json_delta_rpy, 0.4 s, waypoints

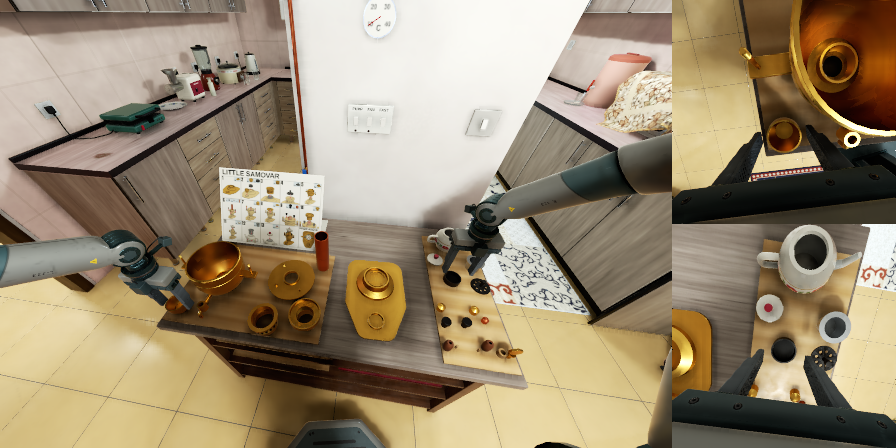R 574 -432 878, 0 0 -100, -18 -98 0, 73. L 510 482 847, 0 0 -100, -17 -98 0, 80. Camera 139 -3 1509, 73 -3 -68, -4 -100 0

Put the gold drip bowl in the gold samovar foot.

{"left": {"position": {"x": -0.1, "y": -0.2, "z": -0.1}, "rotation": {"roll": -0.1, "pitch": 0.1, "yaw": 0.0}, "grip": 0.37}}
